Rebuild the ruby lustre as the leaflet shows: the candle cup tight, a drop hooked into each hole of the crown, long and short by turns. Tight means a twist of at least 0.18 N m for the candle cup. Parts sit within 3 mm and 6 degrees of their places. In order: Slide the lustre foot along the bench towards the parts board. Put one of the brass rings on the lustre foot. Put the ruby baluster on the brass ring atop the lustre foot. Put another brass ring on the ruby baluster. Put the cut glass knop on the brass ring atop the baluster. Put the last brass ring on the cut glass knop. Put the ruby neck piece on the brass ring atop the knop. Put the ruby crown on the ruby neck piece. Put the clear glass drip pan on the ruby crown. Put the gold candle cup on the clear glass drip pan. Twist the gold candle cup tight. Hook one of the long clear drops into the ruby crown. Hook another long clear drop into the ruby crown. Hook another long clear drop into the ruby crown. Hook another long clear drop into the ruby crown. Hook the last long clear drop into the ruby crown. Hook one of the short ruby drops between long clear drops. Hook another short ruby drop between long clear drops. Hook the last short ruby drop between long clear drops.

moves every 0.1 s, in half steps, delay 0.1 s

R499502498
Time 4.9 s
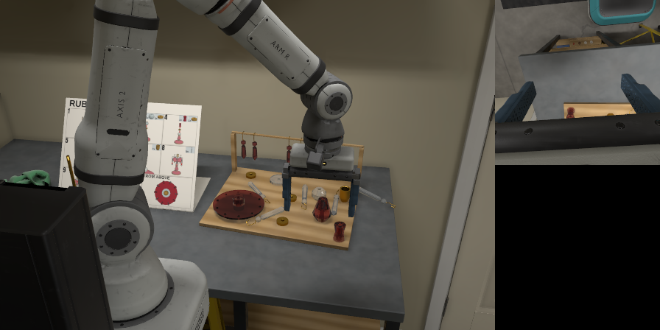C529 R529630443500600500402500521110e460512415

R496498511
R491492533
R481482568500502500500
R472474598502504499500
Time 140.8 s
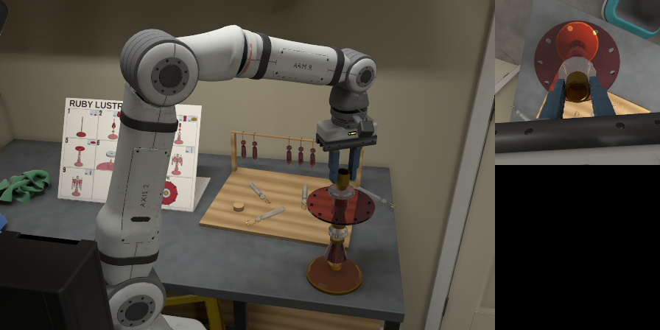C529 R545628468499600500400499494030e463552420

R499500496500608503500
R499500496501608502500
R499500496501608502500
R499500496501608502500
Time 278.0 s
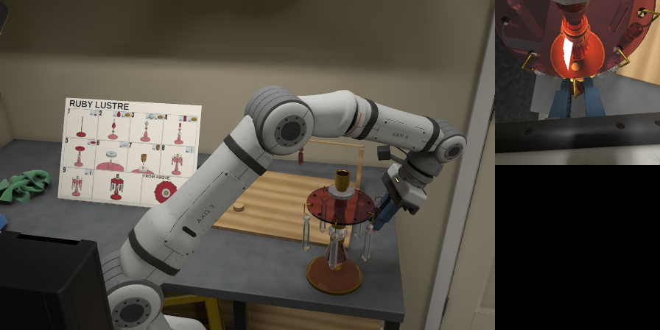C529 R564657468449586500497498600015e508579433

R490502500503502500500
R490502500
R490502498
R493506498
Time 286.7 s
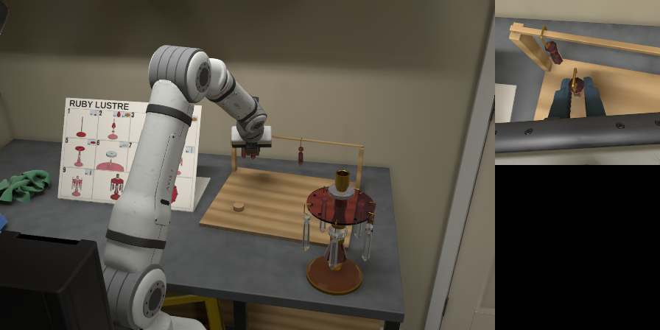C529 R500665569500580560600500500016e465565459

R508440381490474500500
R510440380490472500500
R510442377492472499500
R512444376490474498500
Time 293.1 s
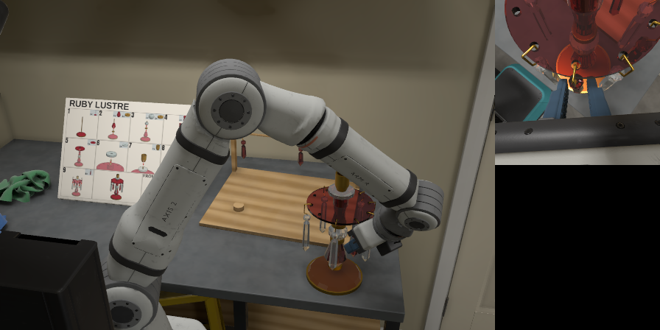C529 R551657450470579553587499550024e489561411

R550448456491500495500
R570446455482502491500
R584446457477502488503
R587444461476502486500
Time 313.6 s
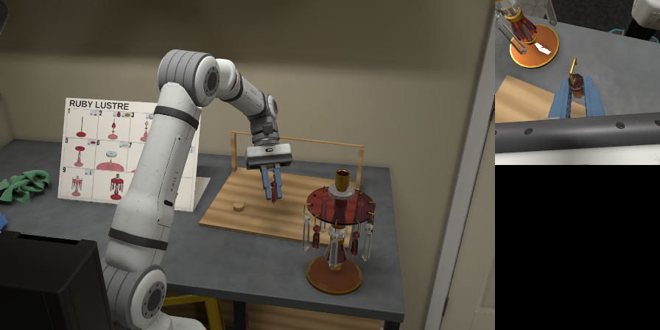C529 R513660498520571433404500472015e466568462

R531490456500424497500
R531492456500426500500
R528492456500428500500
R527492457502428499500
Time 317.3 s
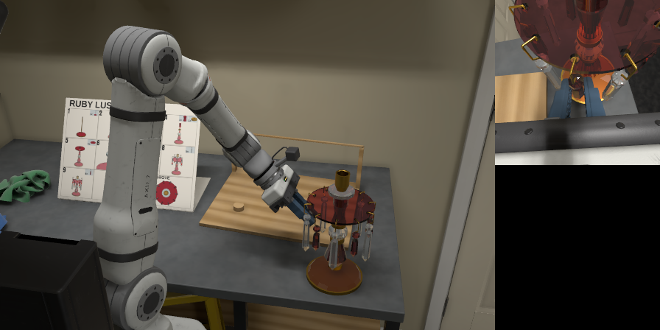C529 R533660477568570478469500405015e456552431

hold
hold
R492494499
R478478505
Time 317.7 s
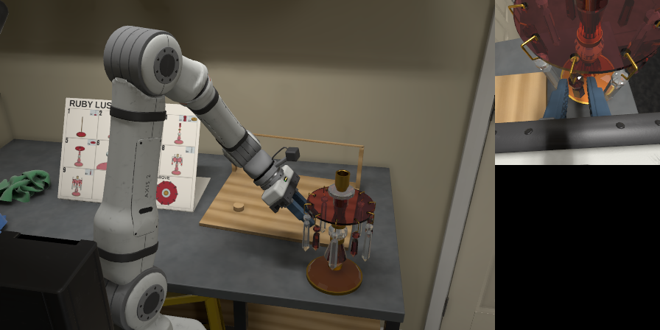C529 R532660477568570478469500405023e455552431

R464458509
R455444514
R454432517
R456424519501500502500
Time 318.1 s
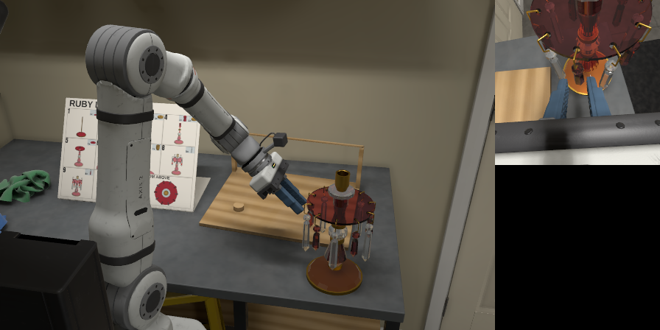C529 R524649480568570478470500405023e449550424

R461426519501500502540
R470440514500500500540
R481462508500500500540
R491484502500502500540
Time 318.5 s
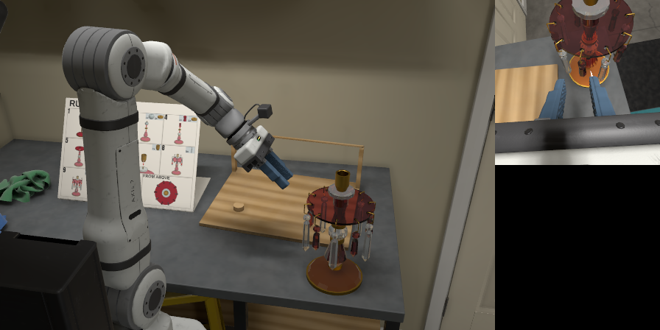C529 R518637484568570479470500405039e444549417

R499496498500500500540
R500502497500500500532
hold
hold
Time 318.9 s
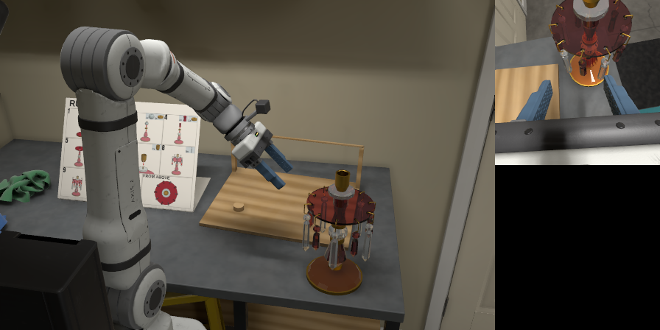C529 R517636484568570478469500405075e444549417

hold
hold
R500500497
hold
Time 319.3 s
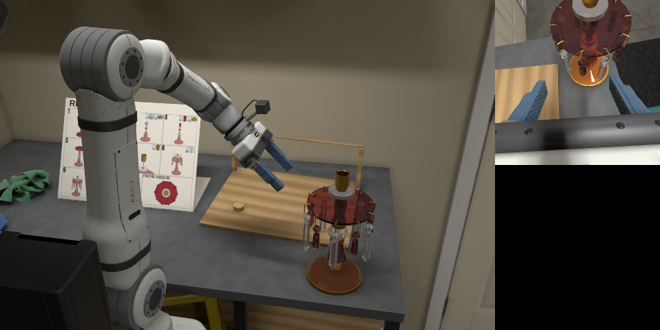C529 R517636484568570478469500405080e444549417

hold
hold
hold
hold
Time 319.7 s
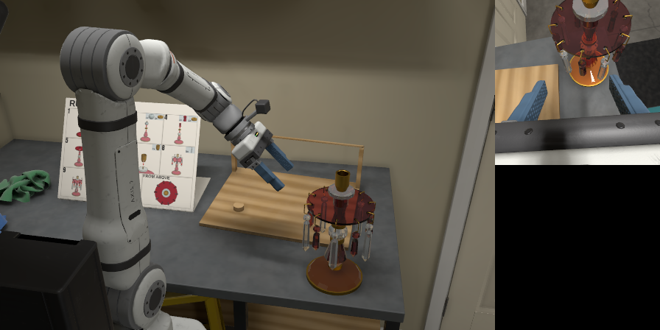C529 R517636484568570478469500405080e444549417

done
